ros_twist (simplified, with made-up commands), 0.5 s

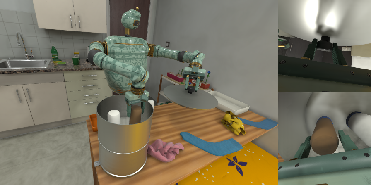R 582 -172 1170, -1 0 -100, 8 -100 0, 71. L 660 113 1307, 50 -55 -67, 75 67 2, 39. Base. Camera 1084 -448 1554, -79 45 -42, 46 88 8

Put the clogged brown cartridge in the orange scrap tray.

right_twist: {linear: {x: 0.000, y: -0.001, z: 0.001}, angular: {x: 0.00, y: 0.00, z: 0.03}}
right_gripper: {position: 0.050}
left_twist: {linear: {x: 0.000, y: 0.000, z: 0.000}, angular: {x: 0.00, y: 0.00, z: 0.00}}
left_gripper: {position: 0.029}
cmd_vel: {linear: {x: 0.000, y: 0.000}, angular: {z: 0.000}}
